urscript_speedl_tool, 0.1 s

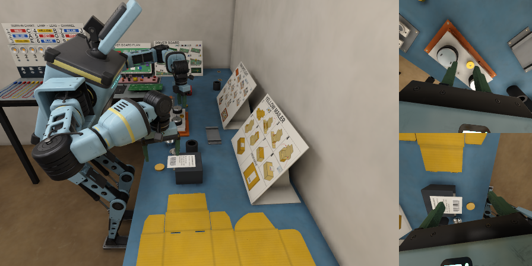R -132 532 665, -1 100 -1, -94 -1 -33, 102. L -94 581 1189, 1 100 0, 61 -1 -80, 38. Base. Camera 700, 0 55 84, 100 -1 0

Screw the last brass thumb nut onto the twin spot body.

speedl(in_tool([0.000, 0.000, 0.000, 0.00, 0.00, 0.00]), a=5) # right
rq_move(19) # right
speedl(in_tool([0.067, -0.060, -0.009, 0.00, 0.02, -1.76]), a=5) # left
rq_move(168) # left
set_base([0.000, 0.000, 0.00])
